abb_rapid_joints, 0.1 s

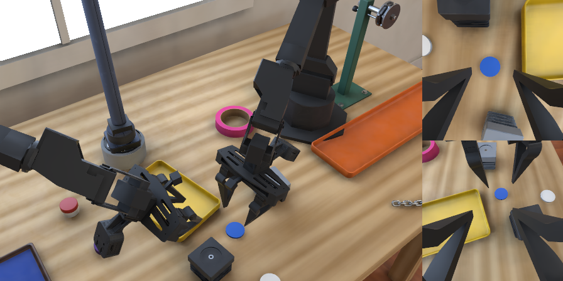R joints 57 25 90 43 41 111, 290 41 101, -9 66 -75, 99 15 1, 54. L joints 51 9 115 9 42 151, 295 144 52, 7 -25 -97, -96 -27 0, 57. Camera 735 -124 699, -67 32 -67, 42 91 1
T_ROB_R: MoveAbsJ [56.5,24.6,89.5,42.6,40.7,110.7], vmax, fine, tool0;
T_ROB_R: g_MoveTo 54.0;
T_ROB_L: MoveAbsJ [51.2,8.5,115.4,8.8,42.3,151.2], vmax, fine, tool0;
T_ROB_L: g_MoveTo 57.0;

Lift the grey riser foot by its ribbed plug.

T_ROB_R: MoveAbsJ [57.5,29.4,81.9,36.4,45.2,114.4], vmax, fine, tool0;
T_ROB_L: MoveAbsJ [46.7,0.8,124.6,16.9,38.7,137.8], vmax, fine, tool0;
T_ROB_L: g_MoveTo 61.1;
